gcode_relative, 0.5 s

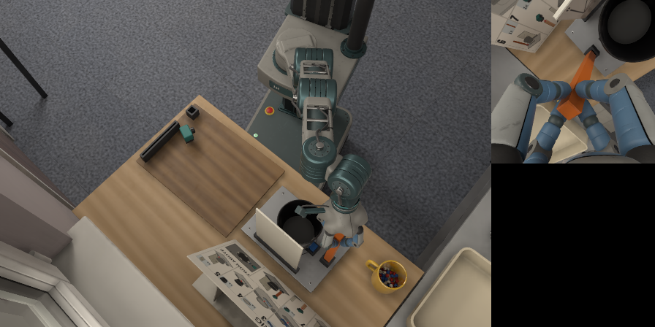R 627 369 292, 19 13 -97, -95 29 -15, 14, tips 0 -17 156, 18 0 157, 0 16 157, -15 0 157. Base. Camera 967 345 1405, -34 -23 -91, -46 89 -5

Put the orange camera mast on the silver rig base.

G91 G1 X-0.8 Y0.7 Z-6.7 A0.0 B0.0 C0.0 S0.0
M100 (thumb) 0.0 -1.1 1.0
